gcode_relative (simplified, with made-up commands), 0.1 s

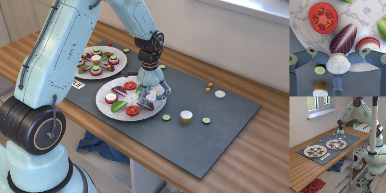R 457 26 61, 2 -1 -100, 100 8 2, 37, tips 0 -26 133, 23 14 132, -23 14 132. Base. Camera -267 -574 829, 59 51 -63, 65 -76 -2

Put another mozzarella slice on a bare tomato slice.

G91 G1 X-15.8 Y11.3 Z-2.7 A0.2 B0.0 C0.0 S22.3
